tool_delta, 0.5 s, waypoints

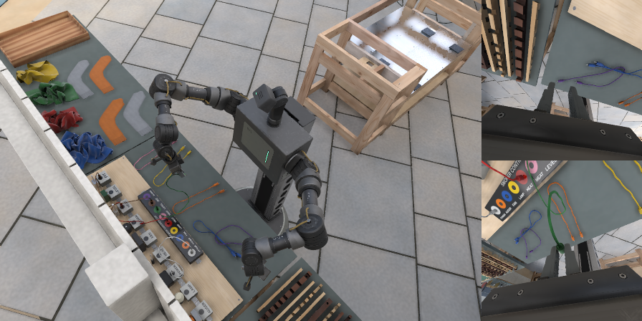R -150 1460 891, 36 93 -5, -30 16 94, 12. L 222 1503 455, 22 94 26, -76 0 65, 27. Base. Camera 1745, 8 83 56, 100 -9 0

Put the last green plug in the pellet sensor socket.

R631561344499545469488 L500500500
